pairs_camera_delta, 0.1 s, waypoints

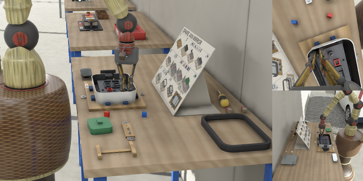R -39 0 1801, -1 94 33, -99 -5 12, 13. Base. Camera 658, 1 -94 -33

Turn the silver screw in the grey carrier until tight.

position x=+1 y=+2 z=-1 rotation rx=+0.3 ry=-11.6 rz=-4.3 grip=-6 | base forward=+1 left=+0 turn_left=+0.0
